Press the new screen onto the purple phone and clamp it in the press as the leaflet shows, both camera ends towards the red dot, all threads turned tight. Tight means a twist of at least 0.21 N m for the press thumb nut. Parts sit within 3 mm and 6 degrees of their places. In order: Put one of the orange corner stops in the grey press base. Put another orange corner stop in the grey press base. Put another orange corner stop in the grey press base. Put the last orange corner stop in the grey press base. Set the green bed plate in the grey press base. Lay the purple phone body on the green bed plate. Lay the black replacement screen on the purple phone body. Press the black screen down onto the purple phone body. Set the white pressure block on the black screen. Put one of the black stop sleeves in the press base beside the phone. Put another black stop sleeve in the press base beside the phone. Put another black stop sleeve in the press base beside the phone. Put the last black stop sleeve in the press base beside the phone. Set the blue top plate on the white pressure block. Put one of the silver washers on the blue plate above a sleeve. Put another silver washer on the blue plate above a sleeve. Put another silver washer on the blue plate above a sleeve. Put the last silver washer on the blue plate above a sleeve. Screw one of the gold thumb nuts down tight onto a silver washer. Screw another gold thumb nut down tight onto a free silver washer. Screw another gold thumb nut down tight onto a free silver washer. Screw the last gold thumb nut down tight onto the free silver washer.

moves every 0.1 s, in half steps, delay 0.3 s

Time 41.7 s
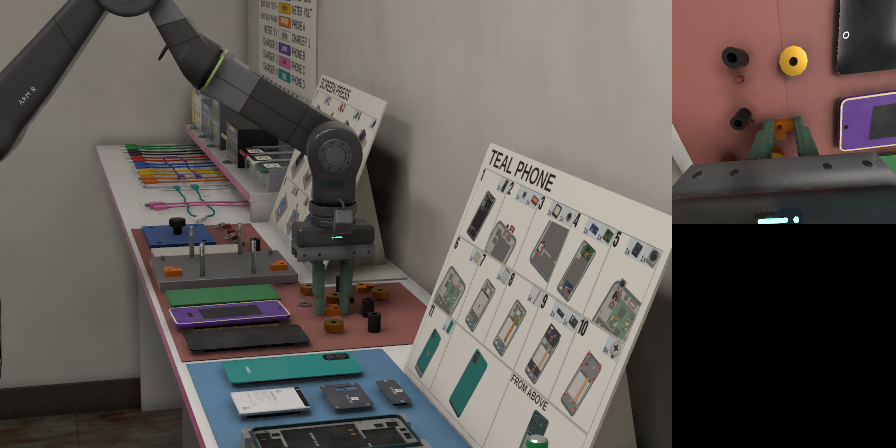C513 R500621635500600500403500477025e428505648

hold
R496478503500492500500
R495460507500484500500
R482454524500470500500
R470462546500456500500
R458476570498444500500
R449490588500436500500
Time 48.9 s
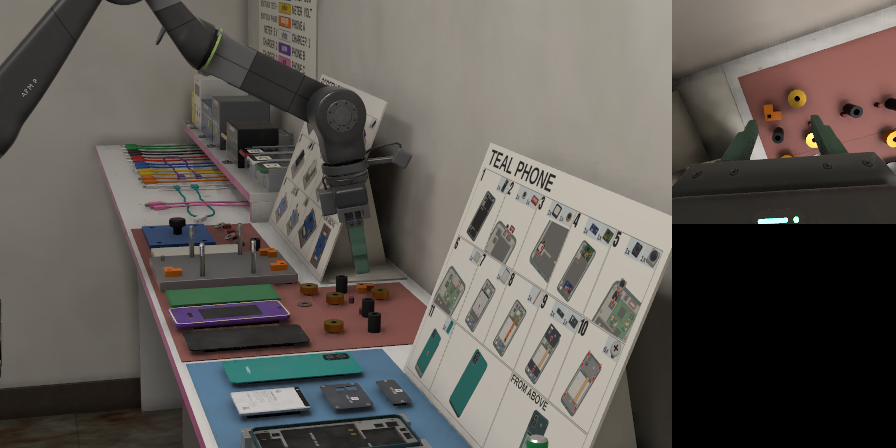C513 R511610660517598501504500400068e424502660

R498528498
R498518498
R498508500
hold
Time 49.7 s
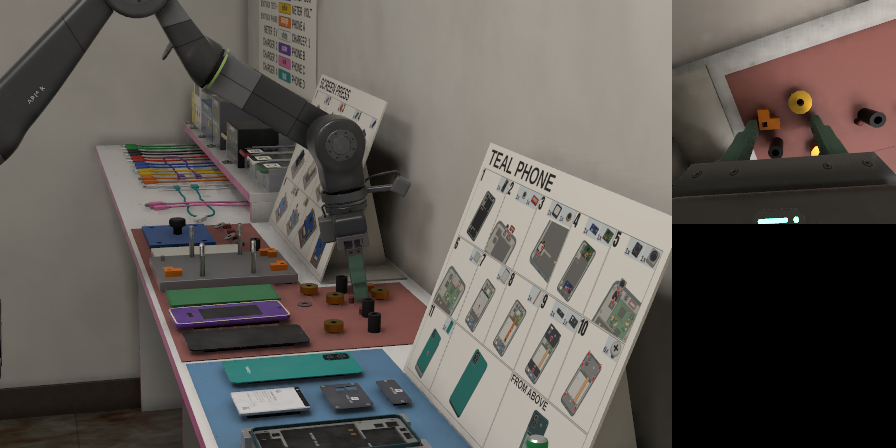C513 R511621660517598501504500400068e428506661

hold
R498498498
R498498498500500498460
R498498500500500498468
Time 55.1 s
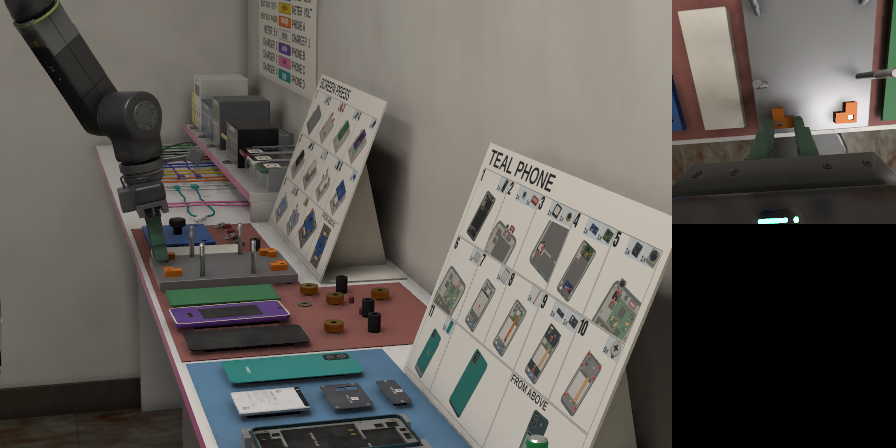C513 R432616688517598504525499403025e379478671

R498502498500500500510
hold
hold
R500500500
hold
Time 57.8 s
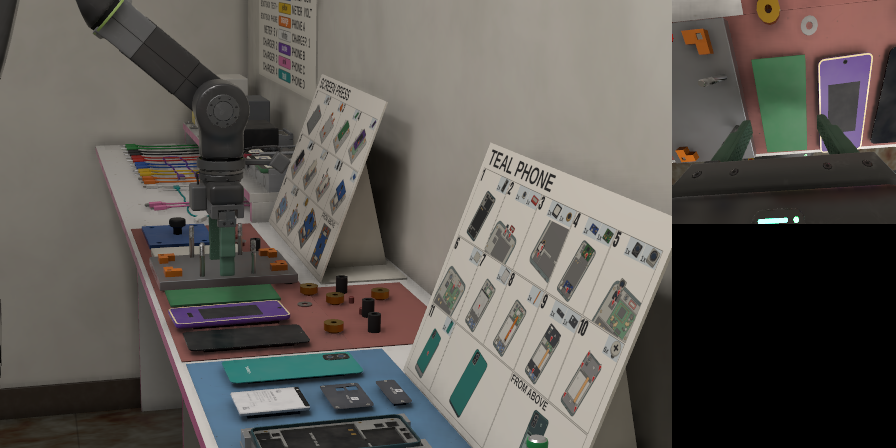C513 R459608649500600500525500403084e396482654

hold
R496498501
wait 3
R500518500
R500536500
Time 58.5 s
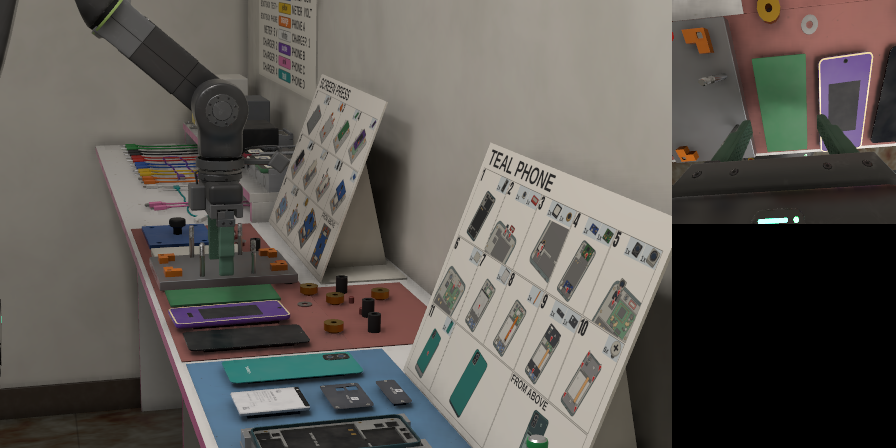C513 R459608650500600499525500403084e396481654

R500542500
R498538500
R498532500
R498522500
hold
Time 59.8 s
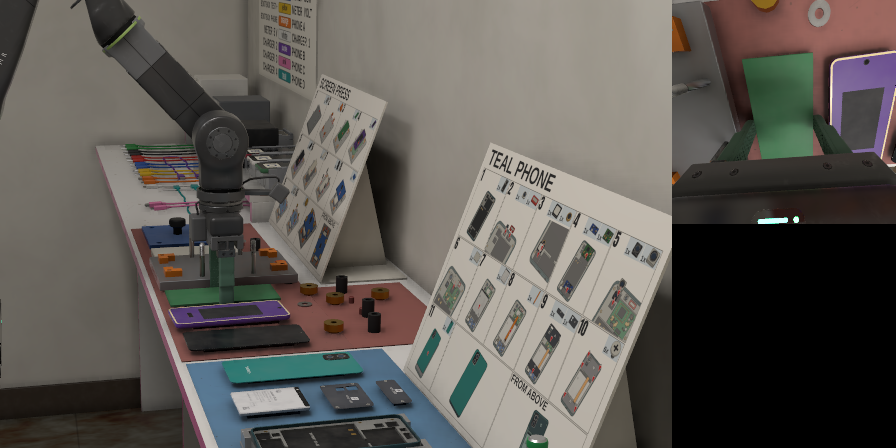C513 R459619650500600500525500403074e405486656

hold
R498498500
hold
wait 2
R498478500
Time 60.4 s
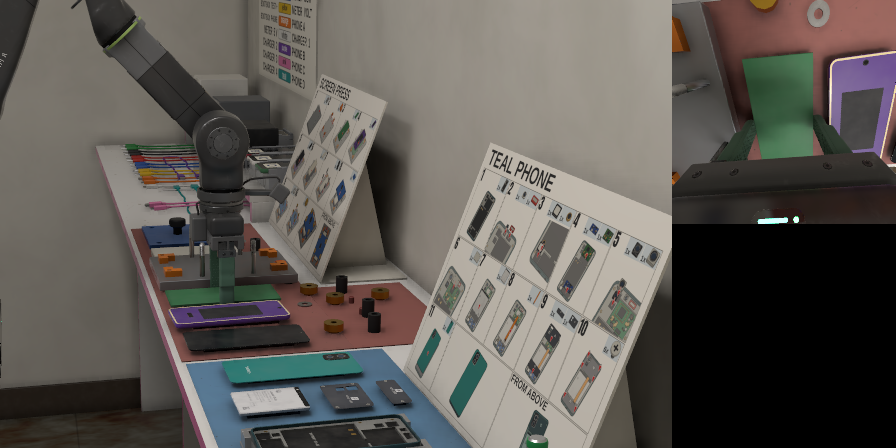C513 R459619650500600500525500403074e405486656

R498452500
R497422507
R497404517
R495406540
R493422562
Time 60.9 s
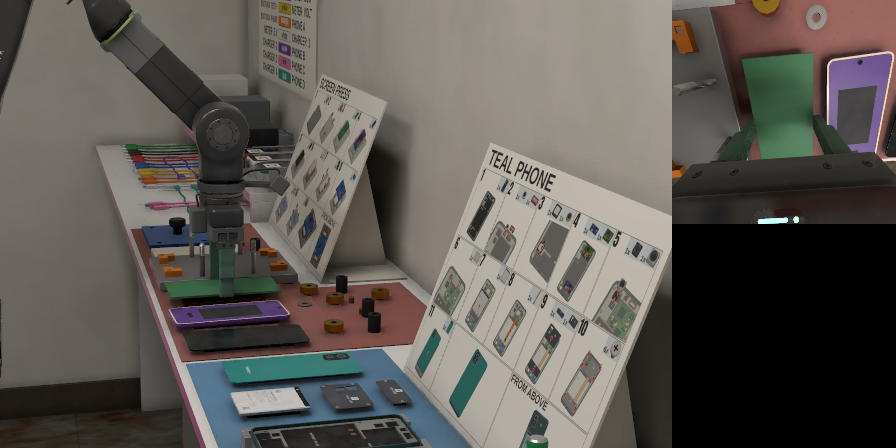C513 R459613650500600500525500403074e398482655

R491454585
R490484601
R489510599
R489526587
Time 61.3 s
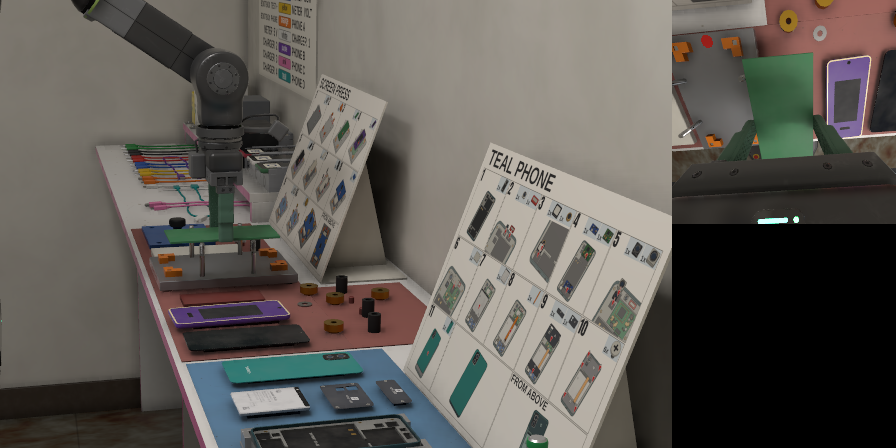C513 R458594660500600500525500403074e386477657

R493554562
R494576538
R497570517
R499548504
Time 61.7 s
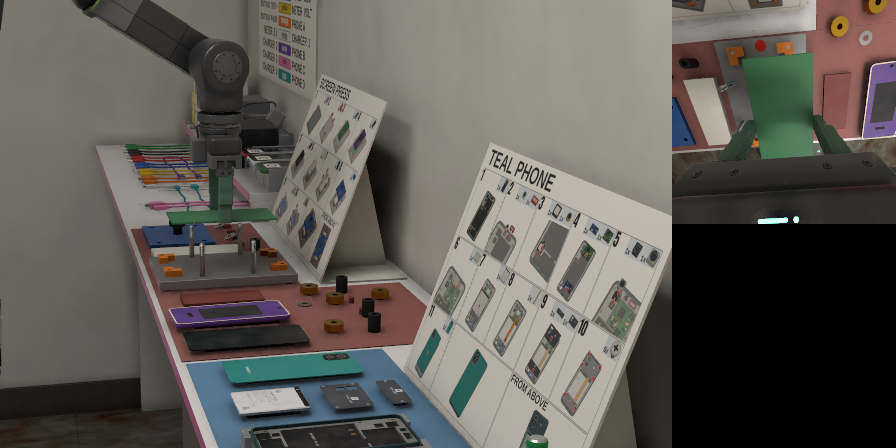C513 R456598680500600500525500403074e389480665

R498522498
R498506498
hold
hold
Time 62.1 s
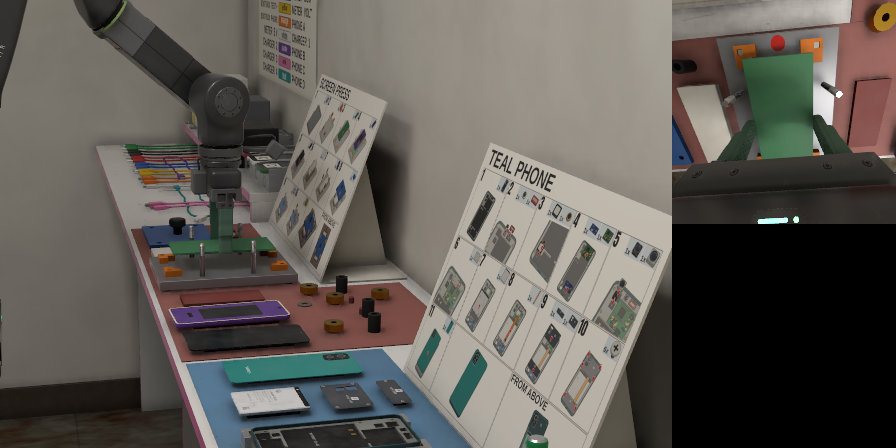C513 R456611684500600500525500403074e396484670

R500506498
R500514498
R498516500
R498512500
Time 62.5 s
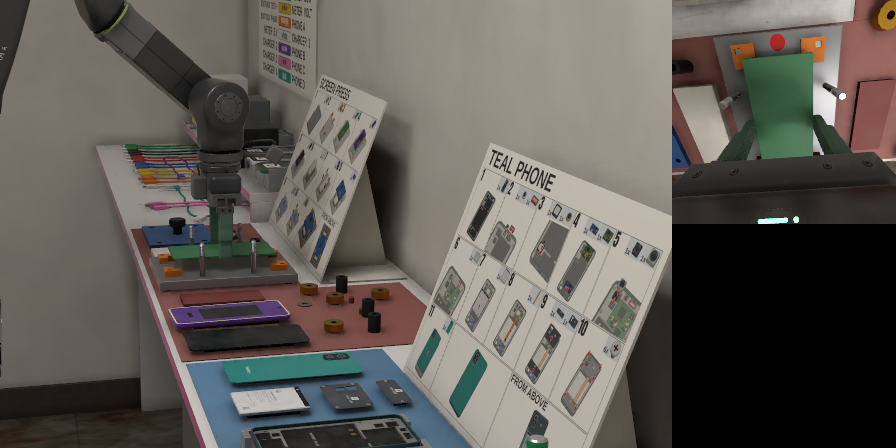C513 R456612684500600500525500403074e396484670

R498510498
R498510498
R498508498
R498506500
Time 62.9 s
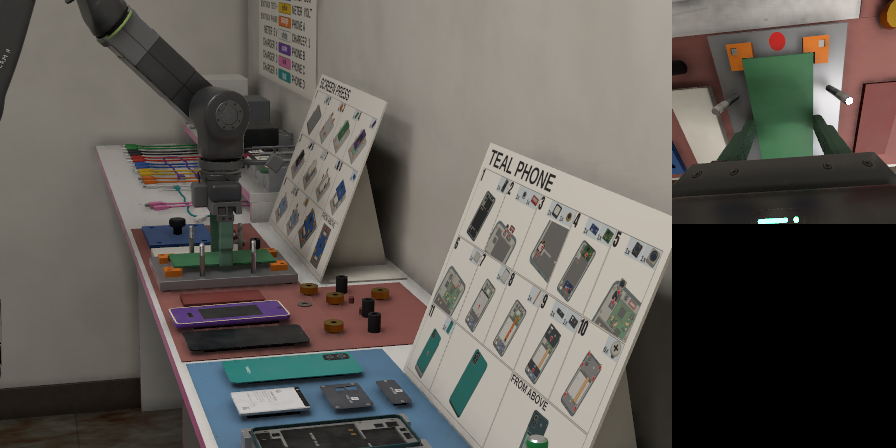C513 R456615684500600500525500403074e398485671

hold
hold
R500500498500500500510
hold
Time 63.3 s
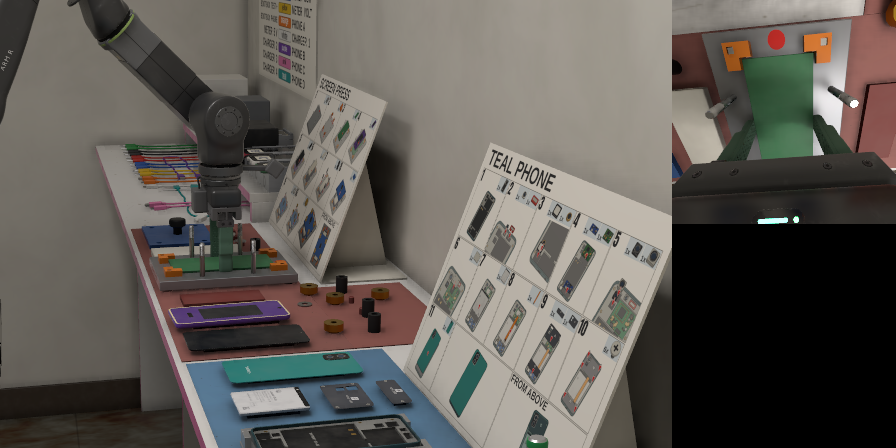C513 R456617684500600500525500403074e399486672

hold
hold
hold
hold
R499484494
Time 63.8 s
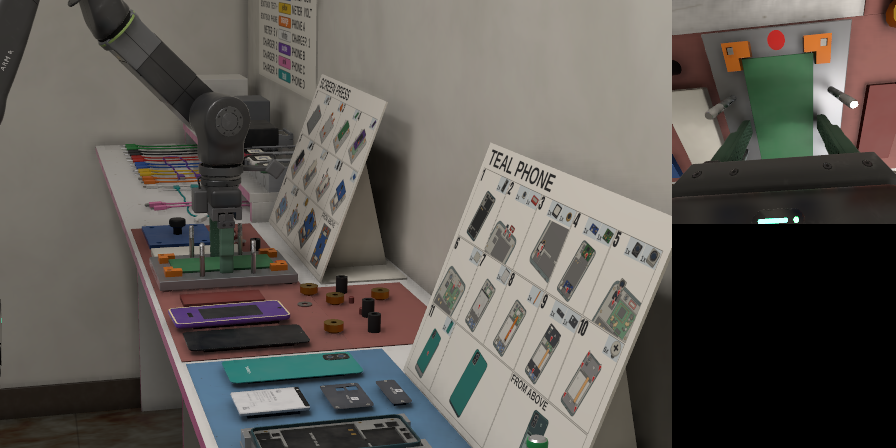C513 R456617684500600500525500403084e399486672

R500468486
R504464457
R509472427500498500500
R512480406
R511486401500498500500
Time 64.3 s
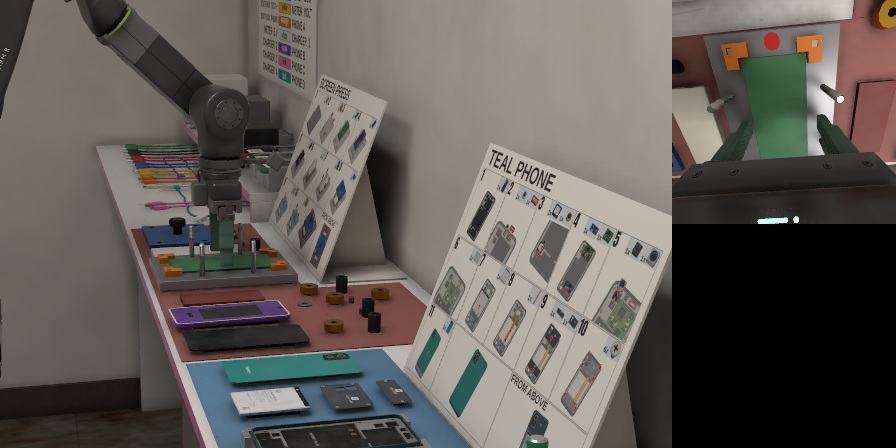C513 R457612680500600500525500403084e396484668

R512490396
R512492396498498498500
R514494396498496498500
R512496398
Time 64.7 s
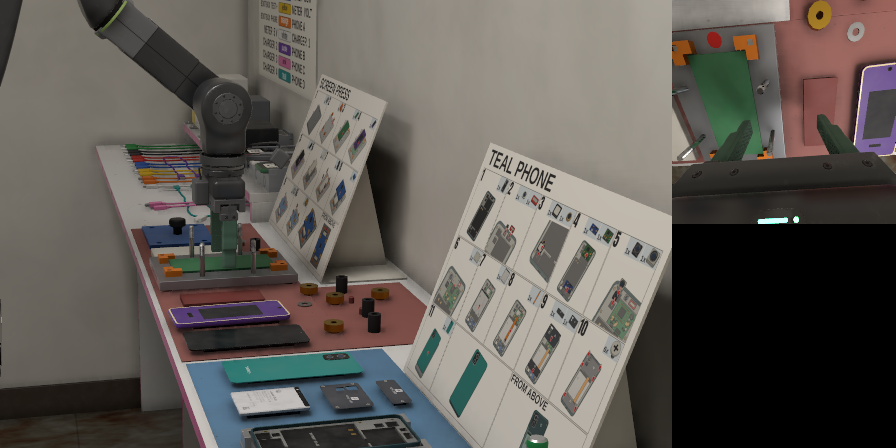C513 R459609658500600501526501404084e397482658

R511498403500498500500
R511500413
R509498435
R505498459
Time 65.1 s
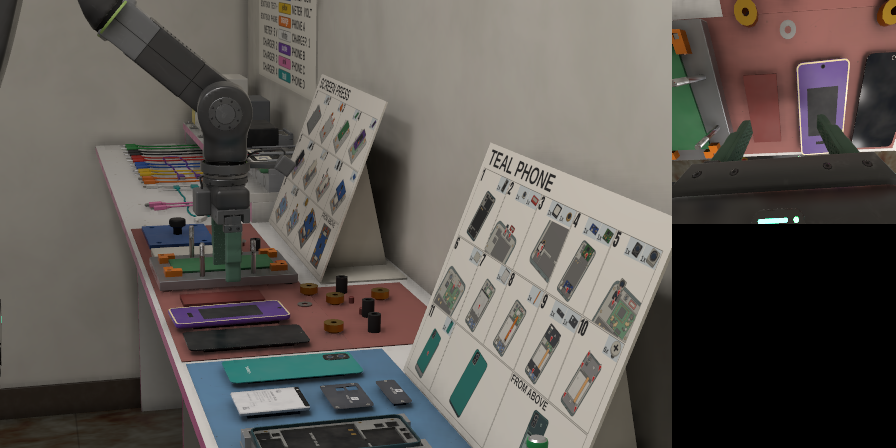C513 R462608636500600501528501404084e399482648

R500498480498498500500
hold
hold
hold
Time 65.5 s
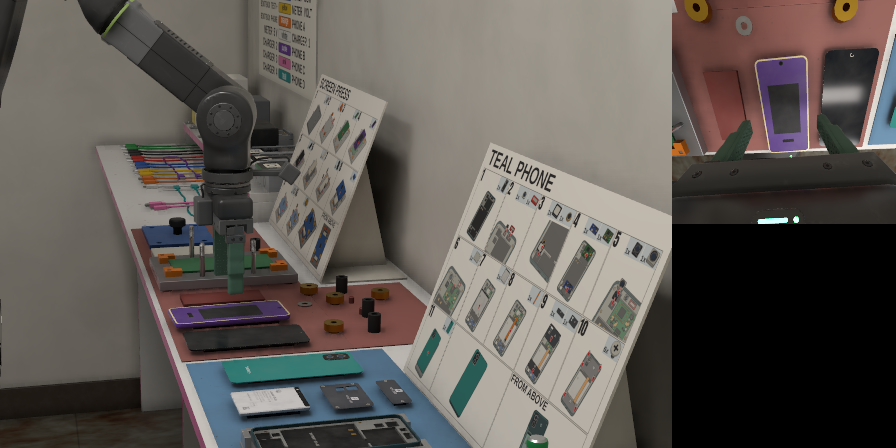C513 R464608626500600500529501404084e401483644

hold
R498516502
R498534502
R498544502500502500500
R498540500
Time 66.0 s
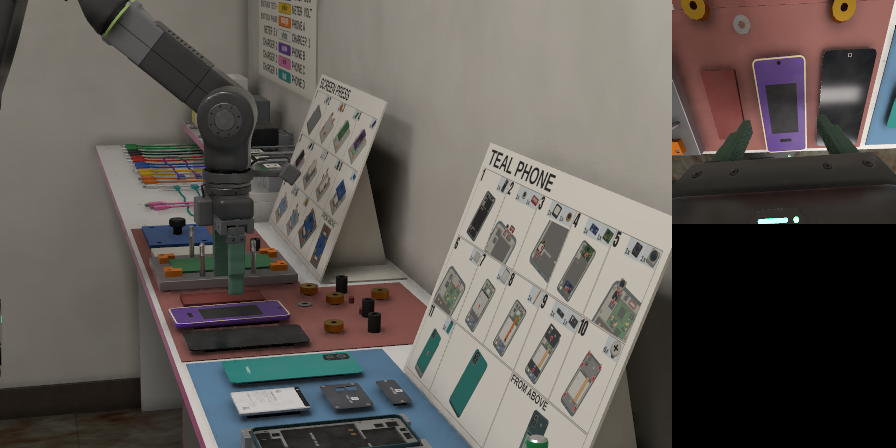C513 R464608626500600500529500404084e402484644

R498530500
R498520500
hold
R498502500
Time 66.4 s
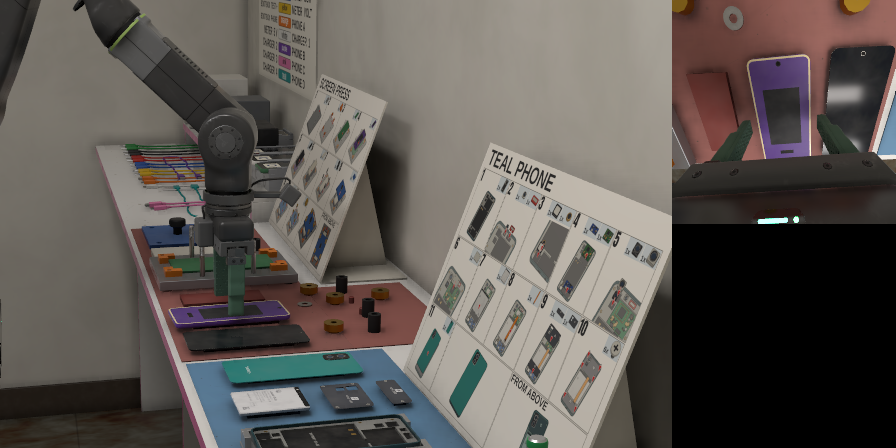C513 R464617626500600500529500404084e408488644

R498498500500500498485
hold
R498498500
R498500500
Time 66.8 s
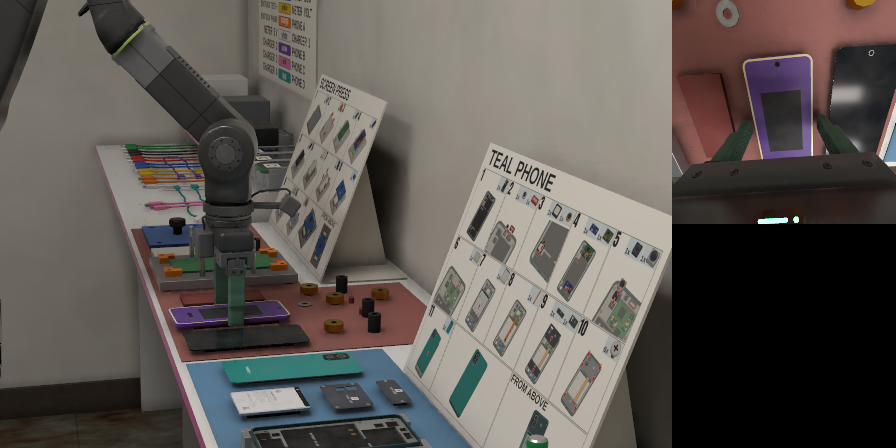C513 R464619626500600500529500404084e409488644

hold
hold
R498500500500500500494
hold
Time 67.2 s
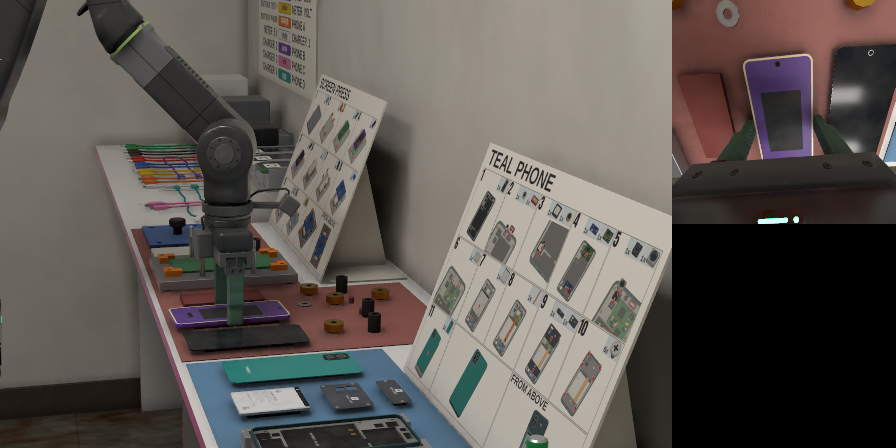C513 R464619626500600500529500404075e409488644

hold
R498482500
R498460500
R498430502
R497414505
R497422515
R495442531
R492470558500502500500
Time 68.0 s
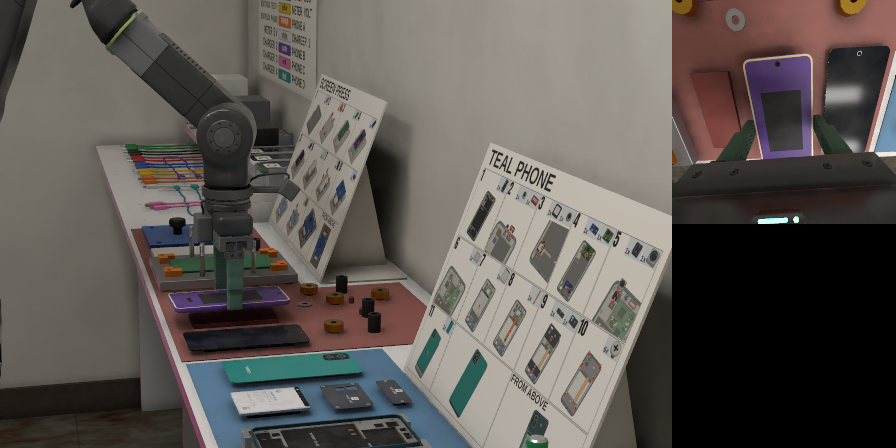C513 R464609627500600500529500404075e399483644

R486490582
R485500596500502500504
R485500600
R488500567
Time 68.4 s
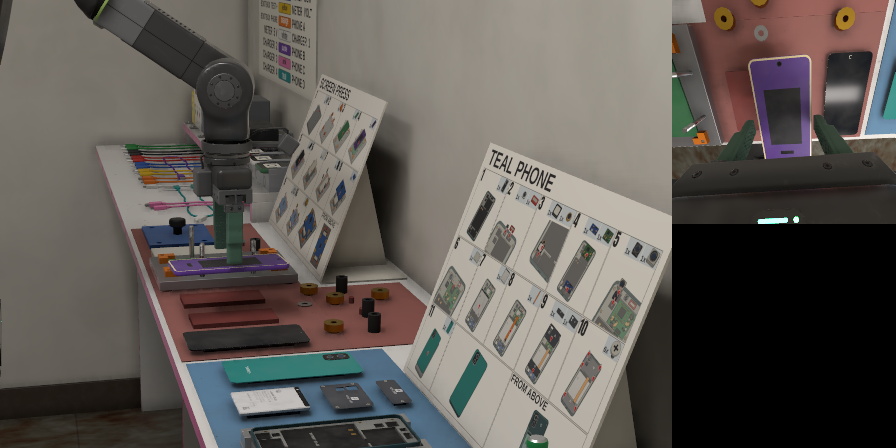C513 R462599636500600500528500404070e393479649

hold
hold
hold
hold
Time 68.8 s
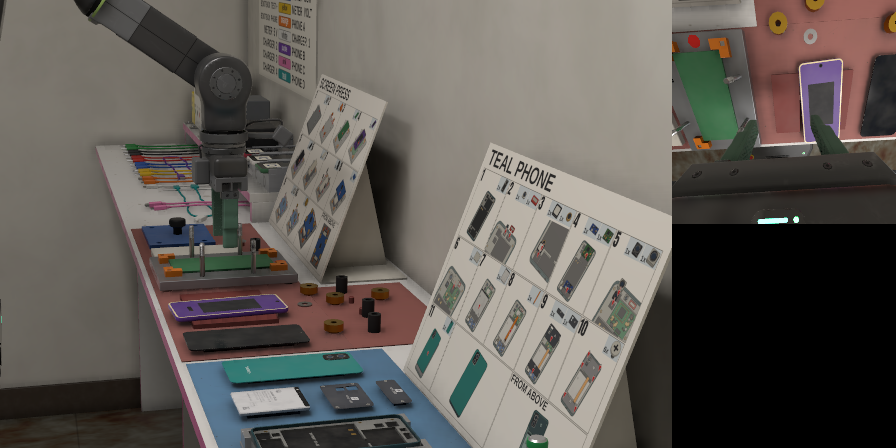C513 R460599653500600499527499404069e390479654

R499482494500500500515
R501470484
R506480452500498500500
R509504425500496500500
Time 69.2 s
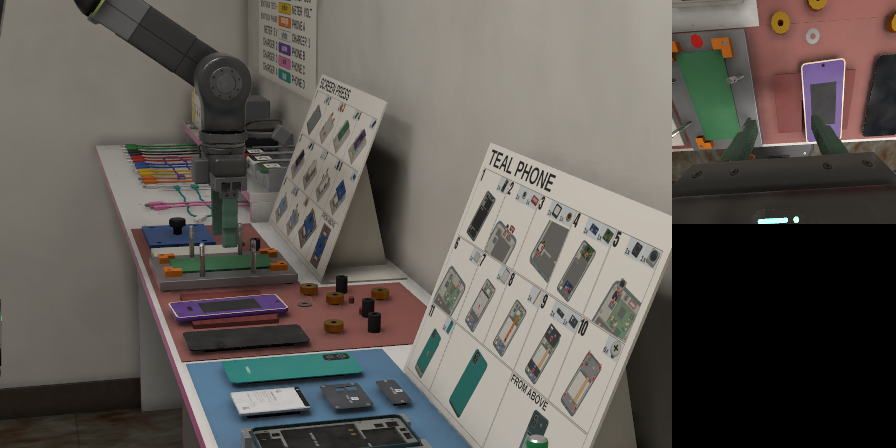C513 R460599652500600500527500404079e390478654

R510534421500496500500
R509556435500496500500
R504558463
R500544486
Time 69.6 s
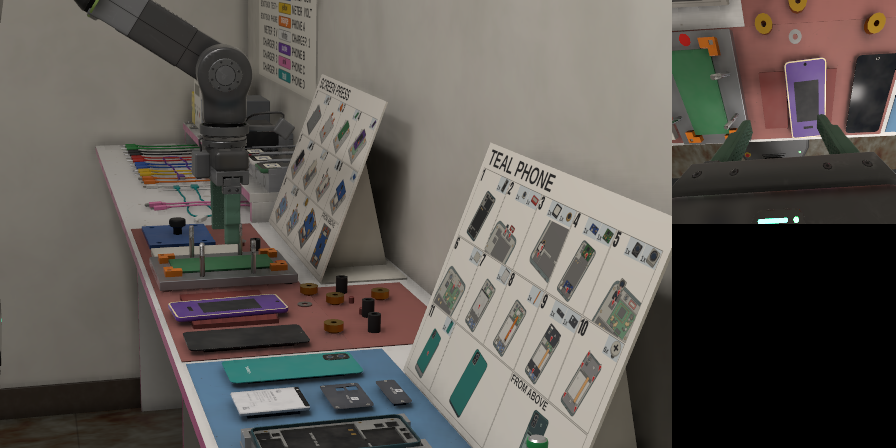C513 R462597641500600500529500404084e392479649

R498522498
R498506500
hold
R498498500500498500500
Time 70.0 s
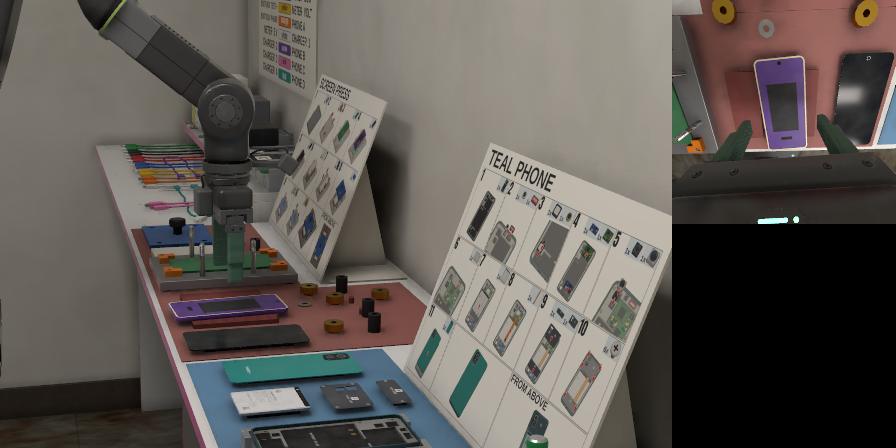C513 R463608634500600500530500405084e400483647

hold
hold
R498516502
R498534502
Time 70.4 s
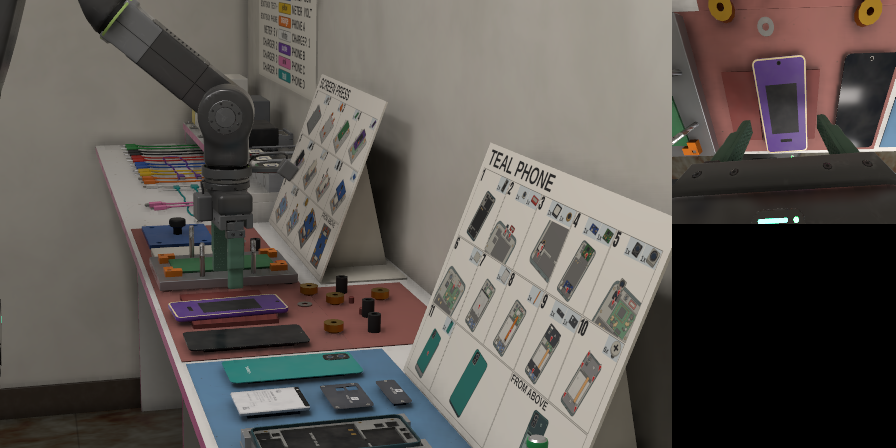C513 R463608633500600500531500405084e400483647

R498542500
R500540500
R498532500
R498520500
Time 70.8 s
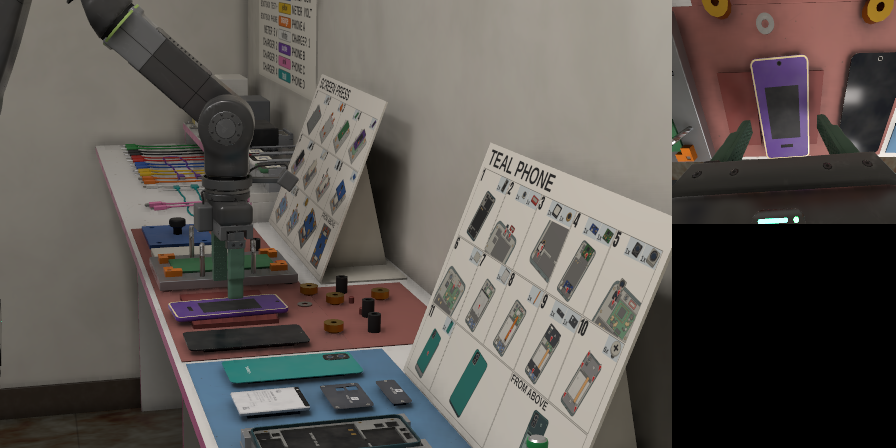C513 R463614634500600500531500405084e404485647

R498508500
hold
hold
R498498500500500498485
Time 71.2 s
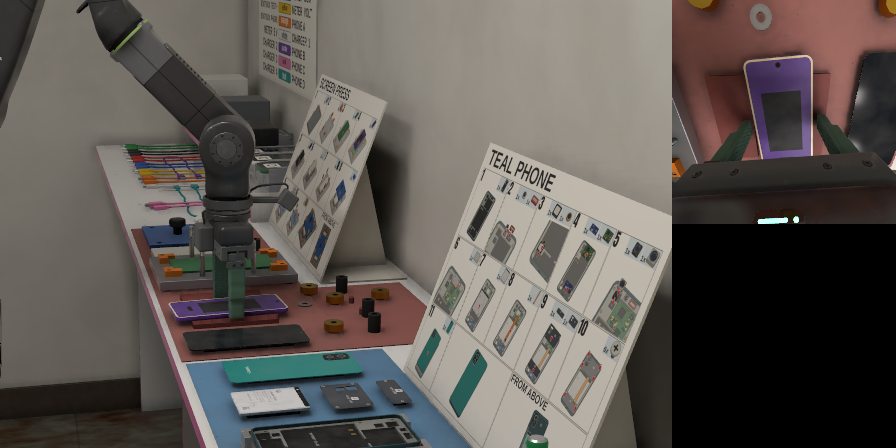C513 R463619634500600500531500405084e408487648

hold
hold
hold
hold
hold
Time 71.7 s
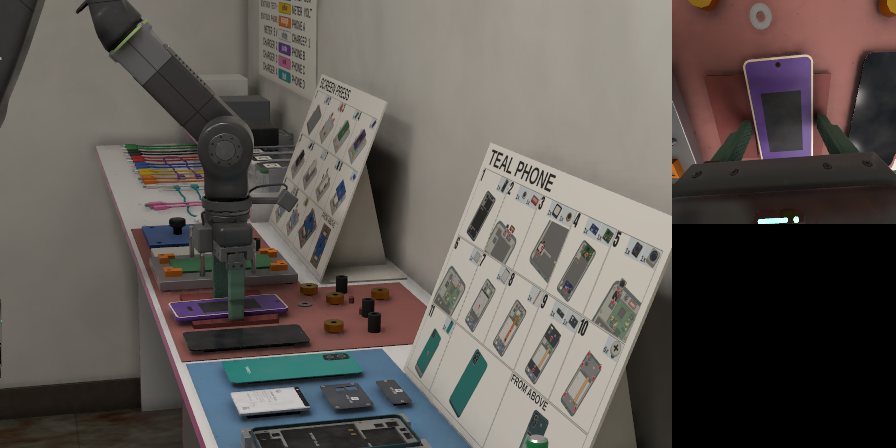C513 R463619634500600500531500405084e408487648

hold
R498498500500500500494
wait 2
R498480500
R496458501
R489432506
R482414515500502500500
R466412528
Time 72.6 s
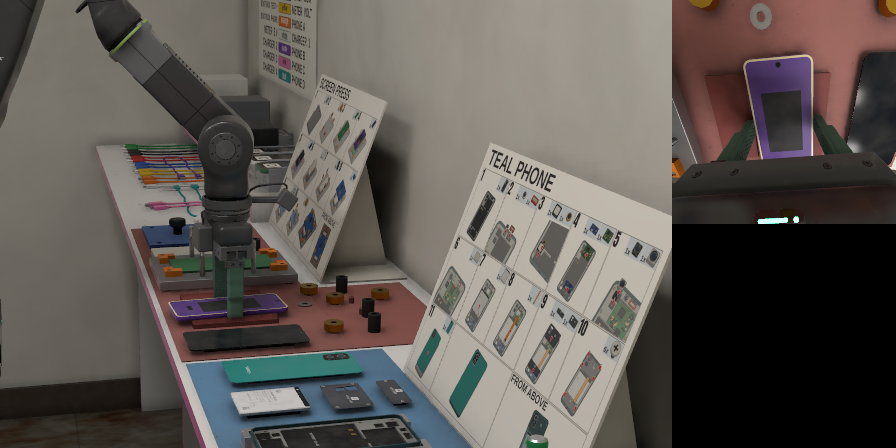C513 R463617634500600500531500405075e404485648

R453422543500502500500
R446444562500504500500
R447466578
R457484591500502502500
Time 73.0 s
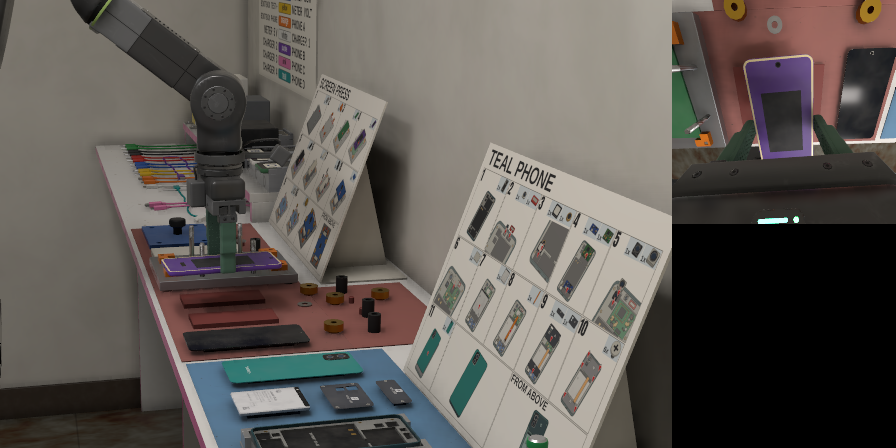C513 R458600638501600500530500405075e387477649

R473496598
R496500602502502500500
R514504601502502500500
R529520594502502500500
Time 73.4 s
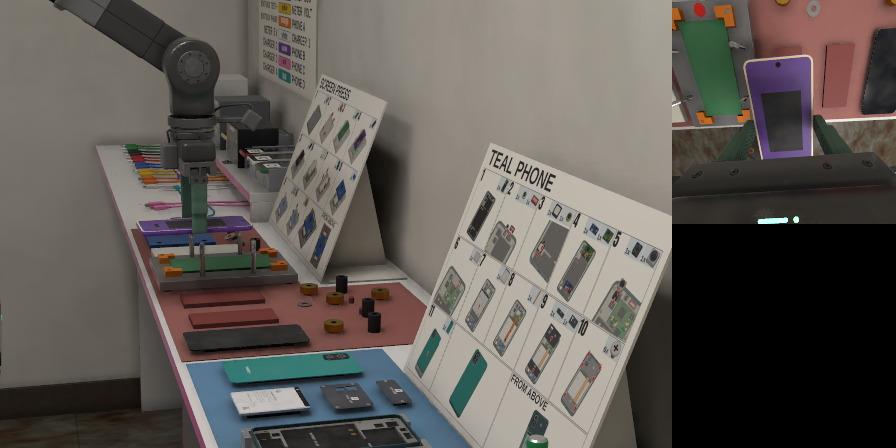C513 R448593656500600499528499404075e377474654

R537538585502504500500
R535560561
R525572536500502500500
R513562518
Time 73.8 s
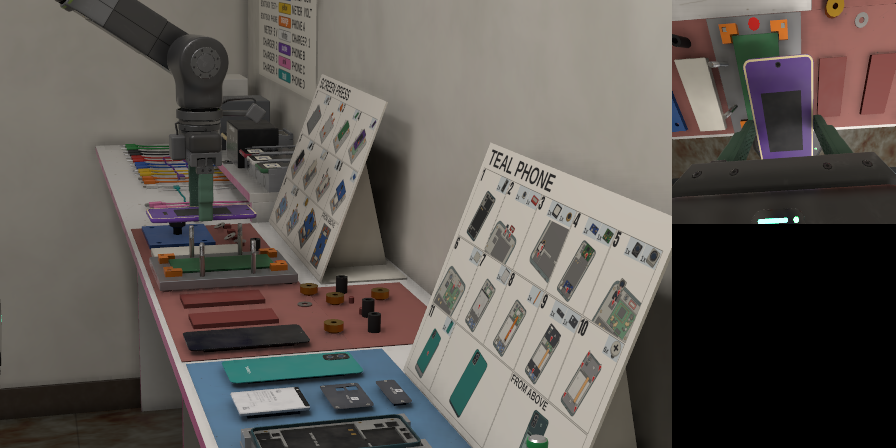C513 R452596677500600500526500404075e385478663

R505540507
R500518500
hold
hold
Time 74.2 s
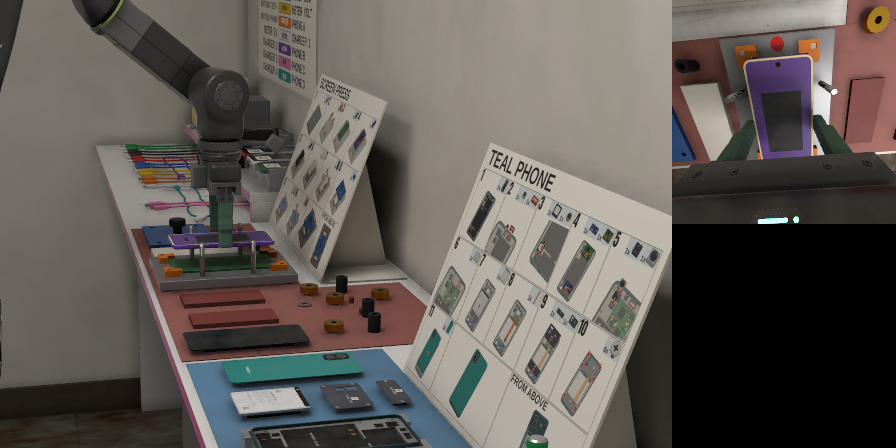C513 R457609684500600500525500403075e395483670

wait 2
R500508498
R497516496
R497516496
R498510498
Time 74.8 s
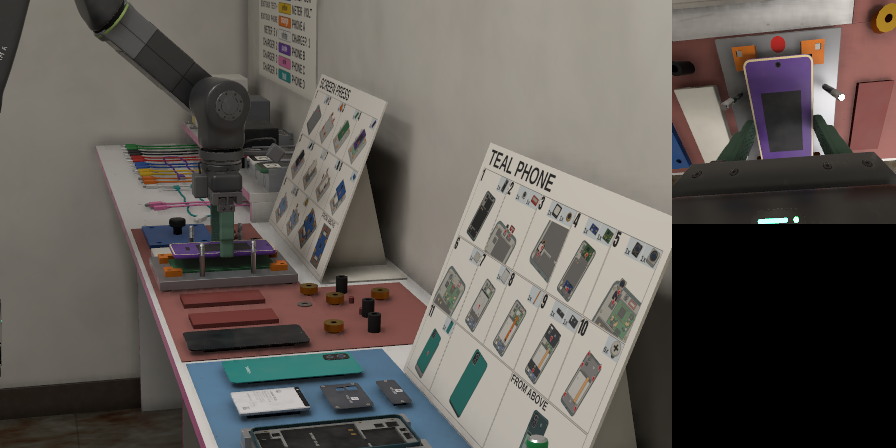C513 R457611684500600500525500403075e396484670

R498508500
R498508500
hold
hold
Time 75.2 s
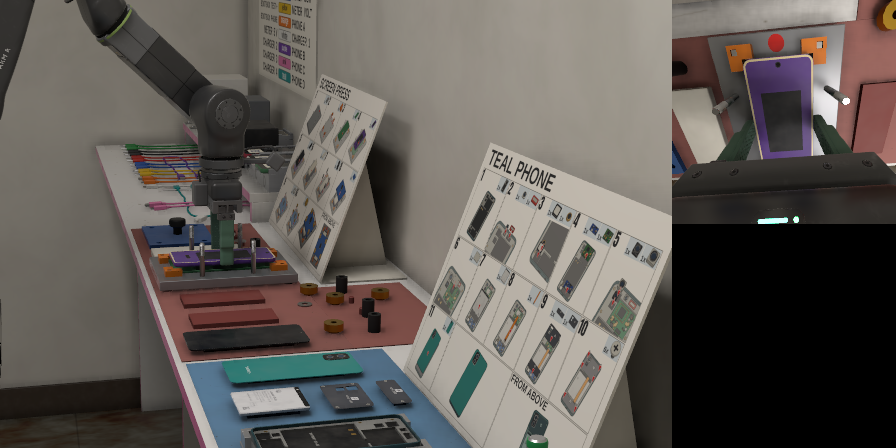C513 R457614684500600500525500403075e398485671

hold
R498500498500500500510
hold
hold
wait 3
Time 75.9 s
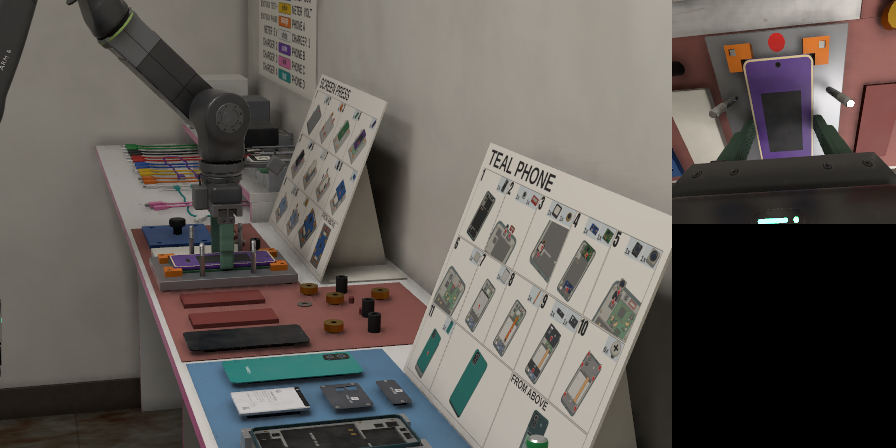C513 R457616684500600500525500403075e398486671

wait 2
R499482496
R501466486502500500497
R507466458
R512474429500500500500
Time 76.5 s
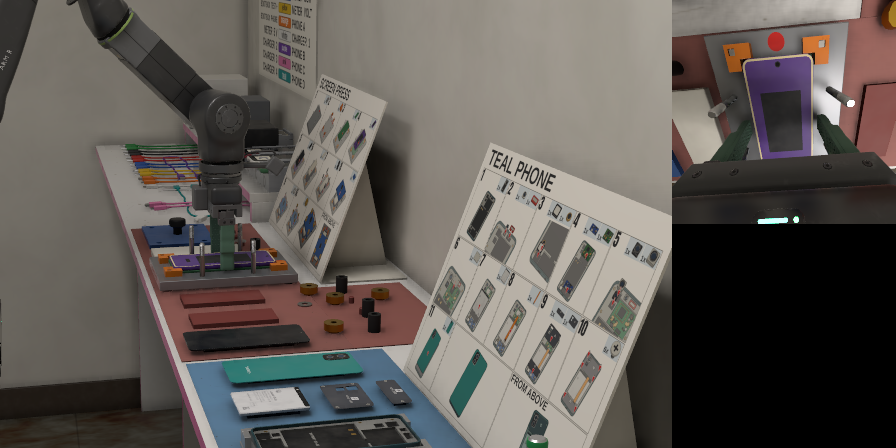C513 R457614684500600500525500403085e398485671

R516484408
R518492397
R518498395
R518498395
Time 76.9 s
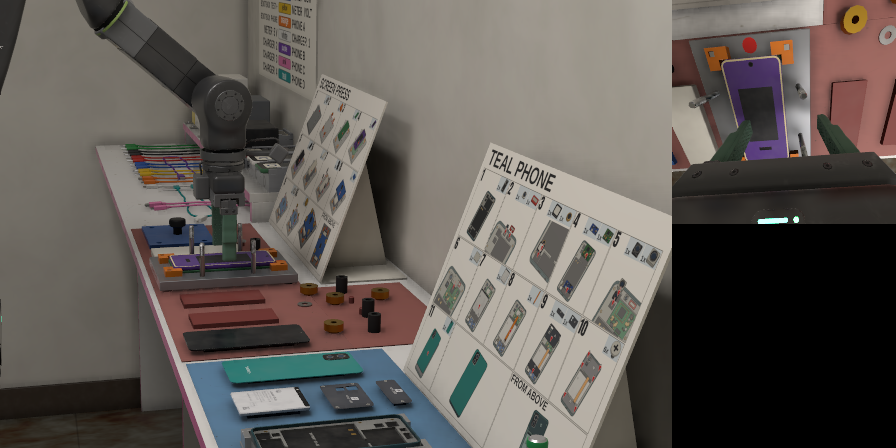C513 R459609670500600501525501403085e396482663

R518498395
R518498397
R518500397
R518500397
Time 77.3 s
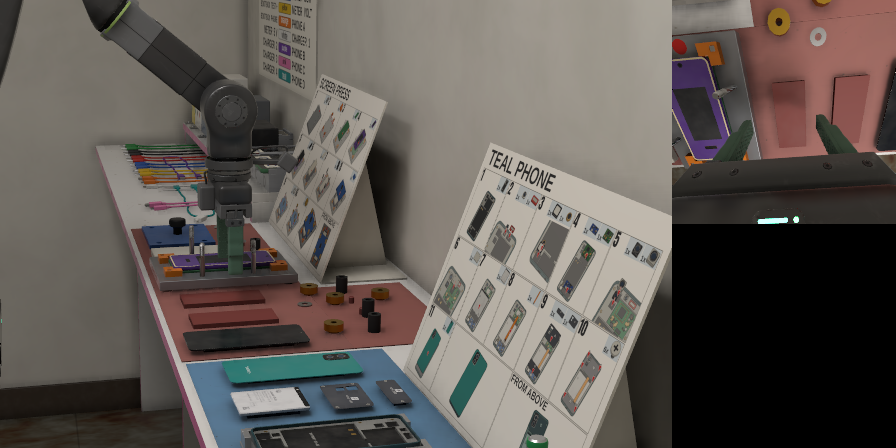C513 R463609647500600501525501403082e399483653

R518500397
R516498398
R515498402
R515498412
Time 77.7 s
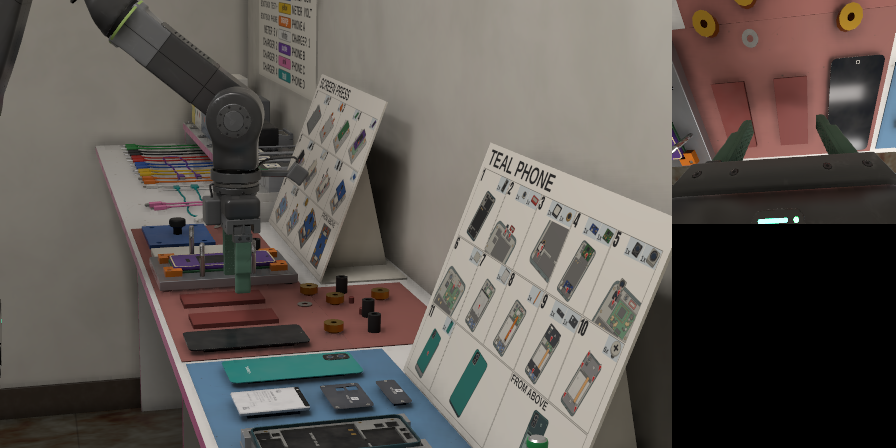C513 R467609625500600501525501403082e404485643

R511500435
R507500458
R501498482
hold
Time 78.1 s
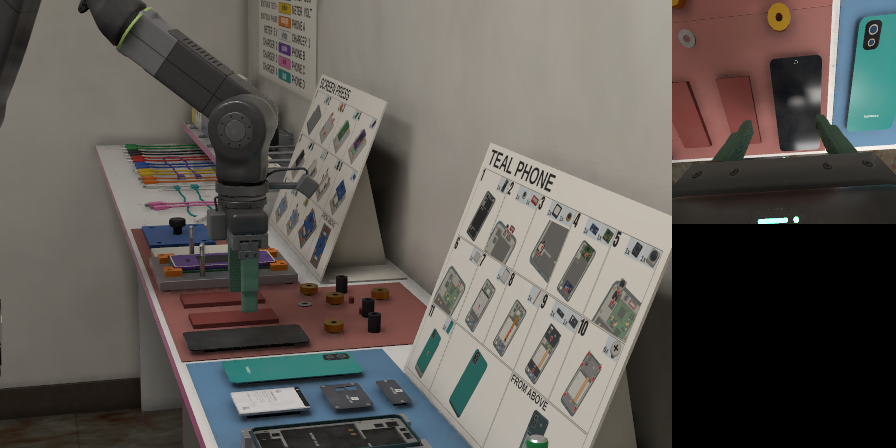C513 R470609606500600501525501403082e408488634

R498498502
hold
hold
hold
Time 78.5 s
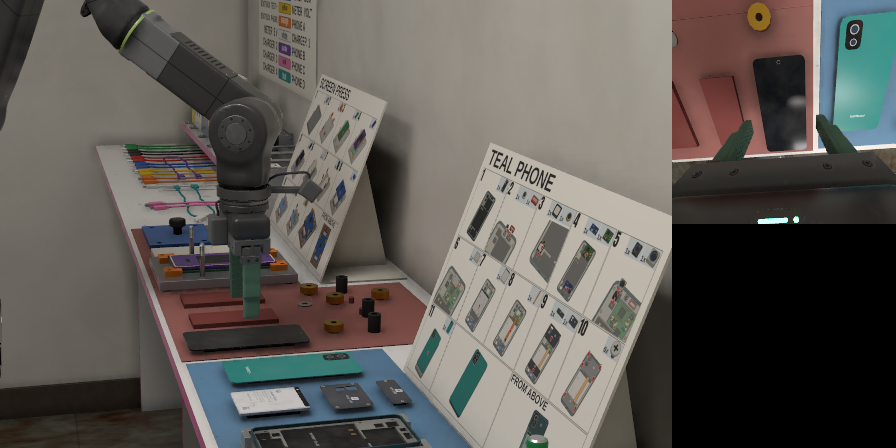C513 R471609603500600500525500403082e408488633

hold
R498496502
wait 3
R498516502
R498534502
R498542502
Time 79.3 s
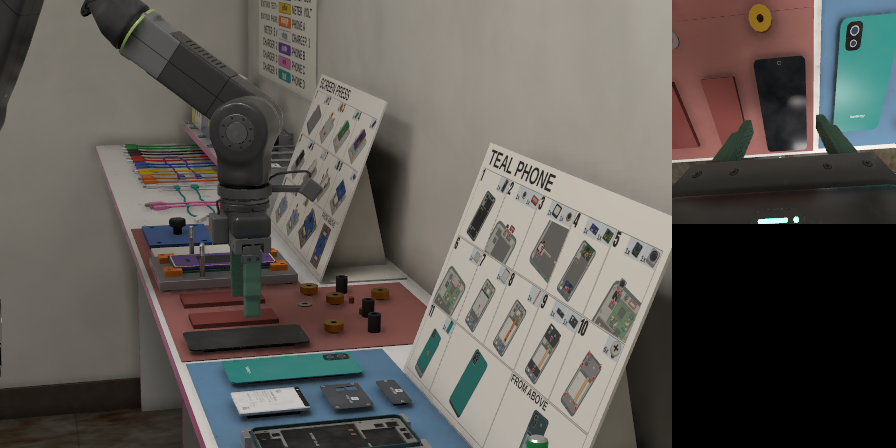C513 R471609603500600500525500403082e408488633

R498540500
R498532500
R498520500
hold
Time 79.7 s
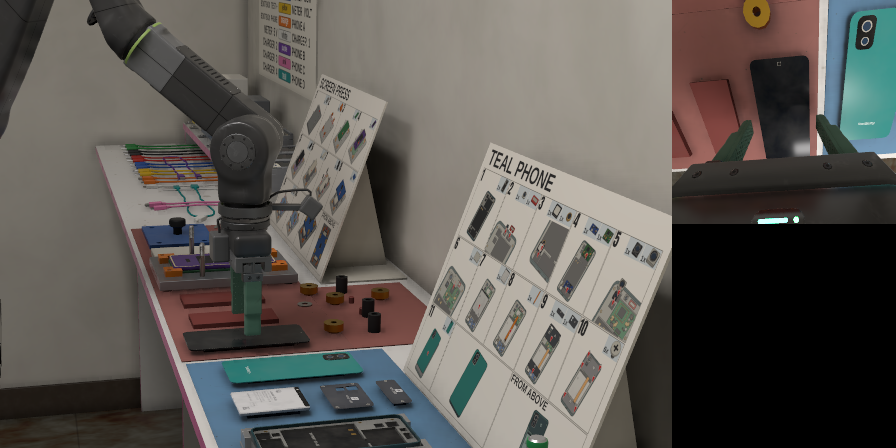C513 R471617604500600500525500403082e413492632

hold
R498498502500502500486
hold
hold
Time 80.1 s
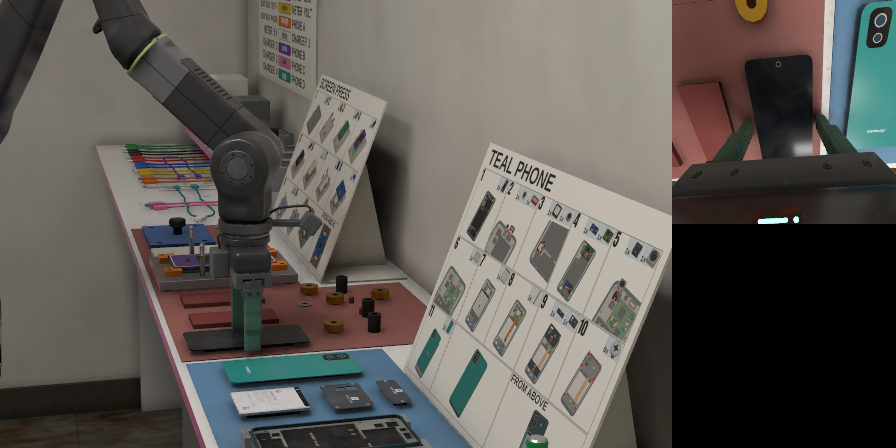C513 R471620604500600500525500403082e414493632

R498498500
hold
hold
hold
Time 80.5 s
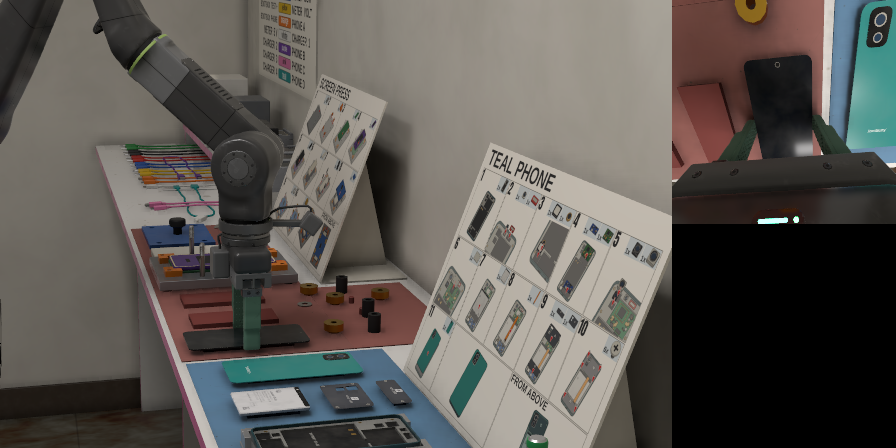C513 R471620604500600500524500403072e415493632

hold
R498478500
R498454502
R495424509
R493406518
R490404536
R488418557
R484446582
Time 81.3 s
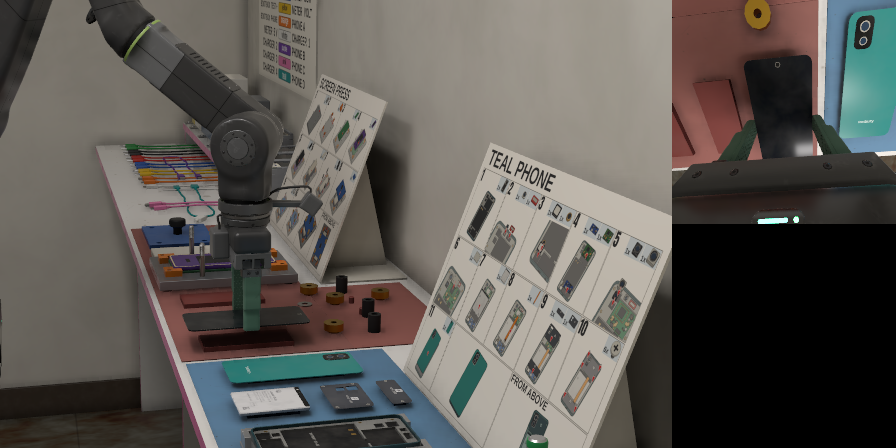C513 R471608605500600500524500403072e406487634

R479476599
R479492609
R479496609
R477500610
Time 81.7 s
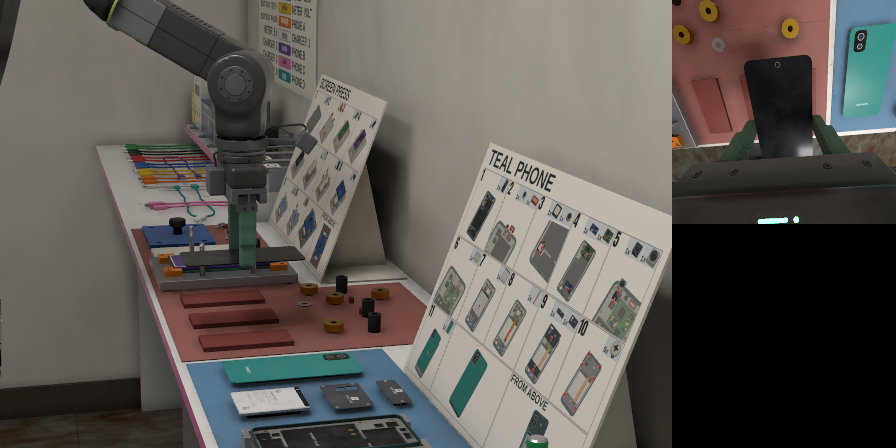C513 R468594619500600500524500403072e395481642

R477500610
R479498609
R478498607
R478498607
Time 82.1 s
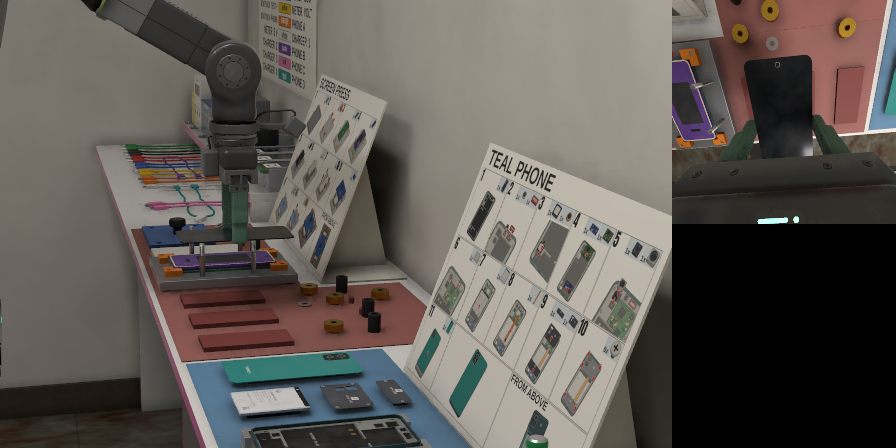C513 R464593643500600500524500403072e390478651

R478502607
R479512599
R482528584
R488556559
